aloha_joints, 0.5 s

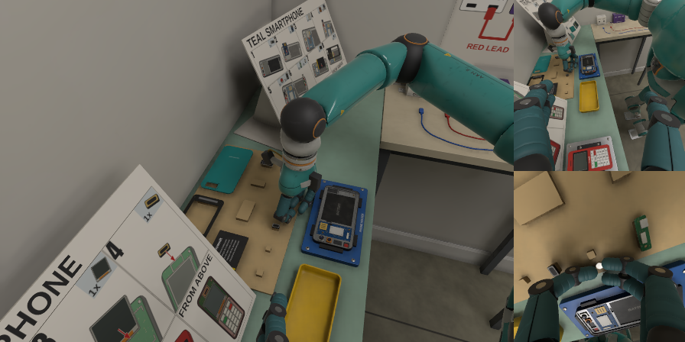R joints 111 74 -74 111 -84 88 -6, 493 -203 4, 0 -1 -100, -36 -93 1, 4, tips 0 -11 129, 12 11 130, -12 10 130. L joints 70 65 4 120 -53 84 -123, 387 122 217, -12 -85 -51, -97 20 -11, 126, tips 0 75 145, 12 -74 147, -12 -74 147. Torso joints 335. Camera 430 236 536, 23 -69 -68, -95 -30 -2
[1.226, 1.135, 0.077, 2.098, -0.927, 1.474, -2.141, 1.00, 0.000, 0.075, 0.145, 0.012, -0.074, 0.147, -0.012, -0.074, 0.147, 1.941, 1.290, -1.285, 1.945, -1.467, 1.527, -0.104, 0.03, 0.000, -0.011, 0.129, 0.012, 0.011, 0.130, -0.012, 0.010, 0.130, 0.335]

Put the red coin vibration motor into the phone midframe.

[1.226, 1.135, 0.077, 2.098, -0.927, 1.474, -2.141, 1.00, 0.000, 0.075, 0.145, 0.012, -0.074, 0.147, -0.012, -0.074, 0.147, 1.939, 1.290, -1.285, 1.945, -1.468, 1.526, -0.106, 0.00, 0.000, -0.009, 0.128, 0.012, 0.008, 0.129, -0.012, 0.007, 0.130, 0.335]
